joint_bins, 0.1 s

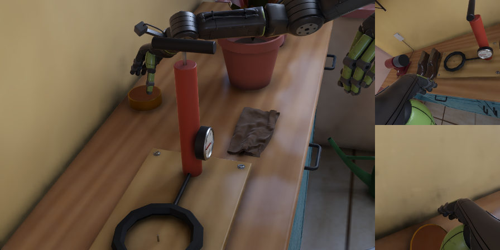R joints 53 31 -20 41 -1 -64 90, 655 -554 68, 39 -1 -92, 6 -100 3, 96, tips 15 -12 123, 21 106 124, 4 106 125, -12 106 122, -28 103 103. L joints 111 30 -86 123 76 -94 92, 412 51 320, 0 0 -100, -100 0 0, 96, tips 15 12 123, 21 -106 124, 4 -106 125, -13 -107 122, -28 -104 102. Torso joints 457. Camera 910 589 700, -26 -79 -56, -93 35 -6

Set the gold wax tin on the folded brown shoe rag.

127 128 128 128 128 130 128 255 128 128 128 128 128 128 128 128 128 128 128 128 128 128 128 128 128 128 128 128 128 128 255 128 128 128 128 128 128 128 128 128 128 128 128 128 128 128 128
